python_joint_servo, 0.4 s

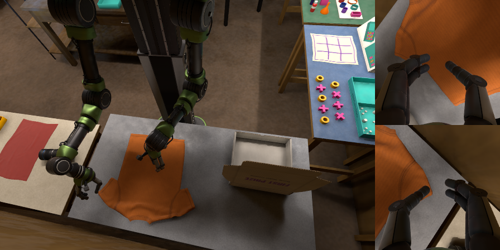R joints 7 19 77 27 -100 37, 642 -234 937, 47 -1 -89, 60 -73 32, 30, tips 0 -24 146, 12 23 147, -12 23 147. L joints -19 -2 106 28 -101 67, 468 58 949, 37 3 -93, -63 -73 -28, 30, tips 0 24 145, 12 -23 147, -12 -23 146. Torso joints 763. Base. Camera 742 346 1943, -45 -15 -88, -15 98 -9
right.servo_j([0.123, 0.332, 1.336, 0.479, -1.742, 0.642])
right.gripper.move(0.030)
right.move_thumb(0.000, -0.024, 0.146)
right.move_index(0.012, 0.023, 0.147)
right.move_middle(-0.012, 0.023, 0.147)
left.servo_j([-0.327, -0.033, 1.852, 0.486, -1.759, 1.165])
left.gripper.move(0.030)
left.move_thumb(0.000, 0.024, 0.145)
left.move_index(0.012, -0.023, 0.147)
left.move_middle(-0.012, -0.023, 0.146)
torso.move(0.763)
base.move(0.000, 0.000, 0.000)

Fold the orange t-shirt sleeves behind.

right.servo_j([0.156, 0.290, 1.415, 0.587, -1.678, 0.886])
right.gripper.move(0.029)
left.servo_j([-0.571, -0.065, 1.887, 0.442, -1.557, 1.666])
left.gripper.move(0.029)
